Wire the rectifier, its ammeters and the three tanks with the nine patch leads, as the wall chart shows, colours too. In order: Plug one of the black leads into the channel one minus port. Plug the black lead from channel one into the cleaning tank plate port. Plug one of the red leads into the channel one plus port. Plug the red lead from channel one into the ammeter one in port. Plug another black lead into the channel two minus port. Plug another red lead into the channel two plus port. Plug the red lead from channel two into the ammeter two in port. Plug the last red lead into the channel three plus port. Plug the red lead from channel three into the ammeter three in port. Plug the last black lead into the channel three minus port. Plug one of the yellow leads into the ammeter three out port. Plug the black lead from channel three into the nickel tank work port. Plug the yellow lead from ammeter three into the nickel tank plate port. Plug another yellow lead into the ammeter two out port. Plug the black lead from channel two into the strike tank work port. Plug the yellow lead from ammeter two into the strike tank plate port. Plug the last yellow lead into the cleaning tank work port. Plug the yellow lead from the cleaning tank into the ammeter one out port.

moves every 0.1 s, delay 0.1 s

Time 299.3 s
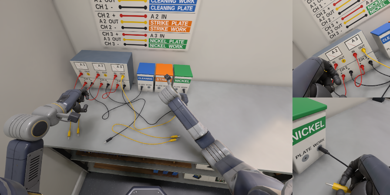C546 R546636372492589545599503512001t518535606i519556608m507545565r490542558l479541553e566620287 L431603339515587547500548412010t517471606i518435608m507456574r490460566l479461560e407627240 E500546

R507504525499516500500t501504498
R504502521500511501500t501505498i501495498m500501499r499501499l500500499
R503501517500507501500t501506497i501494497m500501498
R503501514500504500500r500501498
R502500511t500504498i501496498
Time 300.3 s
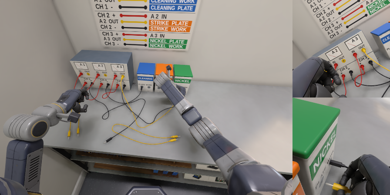C546 R550639389505589545599503483001t517534606i518556608m507544565r490542557l479541552e555606302 L431603339515587547500548412010t517471606i518435608m507456574r490460566l479461560e408627240 E500546

hold
hold
R501499500
hold
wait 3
R501498500
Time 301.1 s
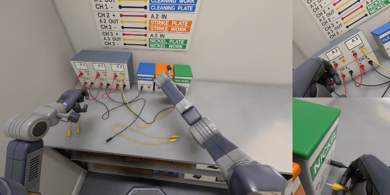C546 R551639389505589545599503483001t517534606i518556608m507544566r490542559l479541553e555605302 L431603339515587547500548412010t517471606i518435608m507456574r490460566l479461560e408627240 E500546

R501498501
R500499502501499500500
R500499502
R501499502
R501499502
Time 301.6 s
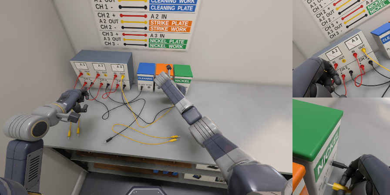C546 R551638391504589545599503484001t517534606i518556608m507544566r490542559l479541553e555605302 L431603339515587547500548412010t517471606i518435608m507456574r490460566l479461560e408627240 E500546

R501499501
R501500501
hold
hold
hold
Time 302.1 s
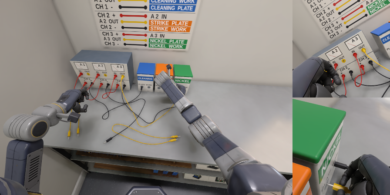C546 R551638392504589545599503484000t517535606i518556608m507544566r490542559l479541553e555604303 L431603339515587547500548412010t517471606i518435608m507456574r490460566l479461560e408627240 E500546

Ri501496498m500500501l500499501
R501499500t501506497i501494497r500499501
R501499501t501509496i502491495r499500500
R500499501499501500500t501511494i502489493m500501498r500501498l500501498
R501499502t502512494i503488493r500501498
